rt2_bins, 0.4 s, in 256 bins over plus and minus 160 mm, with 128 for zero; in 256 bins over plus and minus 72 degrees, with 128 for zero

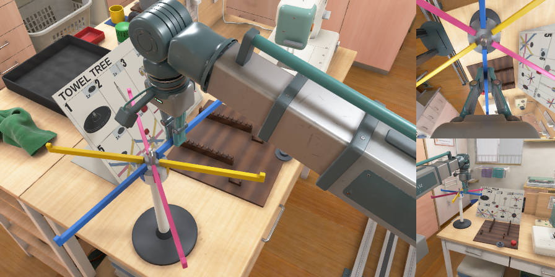R 645 -41 302, -1 -3 -100, 98 -18 -1, 7. Camera 360 331 808, 33 -58 -74, -87 -50 0

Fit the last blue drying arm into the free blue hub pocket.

0 128 128 125 128 128 128 255
